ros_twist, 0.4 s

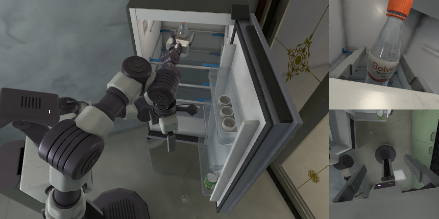R 439 -75 1414, 0 0 -100, 0 -100 0, 104. L 713 541 1353, 58 81 0, 81 -58 0, 92. Camera 354 -454 2048, 13 60 -79, 96 -27 -4

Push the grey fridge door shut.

right_twist: {linear: {x: 0.000, y: 0.000, z: 0.000}, angular: {x: 0.00, y: 0.00, z: 0.00}}
right_gripper: {position: 0.104}
left_twist: {linear: {x: -0.011, y: -0.017, z: 0.001}, angular: {x: 0.00, y: 0.00, z: 0.00}}
left_gripper: {position: 0.092}
